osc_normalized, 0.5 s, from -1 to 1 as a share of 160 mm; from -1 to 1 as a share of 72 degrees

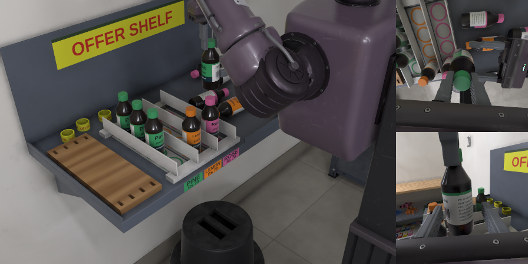R 471 -74 184, 26 96 1, 96 -26 0, 64. L 471 -48 265, 0 0 -100, -28 -96 0, 26. Base. Camera -314 784 743, 59 -58 -56, -71 -70 -2

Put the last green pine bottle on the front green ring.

[-0.028, -0.143, 0.015, -0.237, 0.041, 0.008, -0.16, -0.200, 0.793, 0.199, 0.000, -0.003, 0.505, 0.70, 0.000, 0.000, 0.000]
